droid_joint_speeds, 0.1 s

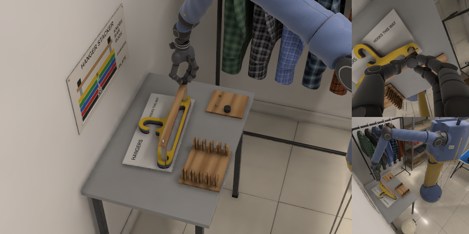R joints -7 107 -91 79 8 27 -81, 41 -1067 949, 0 0 -100, -100 9 0, 19, tips 0 -20 176, 15 24 177, -15 20 178. Torso joints 927. Base. Camera 1211 302 2504, -45 -55 -71, -75 66 -3

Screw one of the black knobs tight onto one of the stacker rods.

[0.46, -0.01, -0.21, -0.02, -0.31, 0.00, 1.86, 0.97, 0.000, 0.000, 0.000, 0.000, 0.000, 0.000, 0.000, 0.000, 0.000, 0.000, 0.000, 0.000, 0.00]
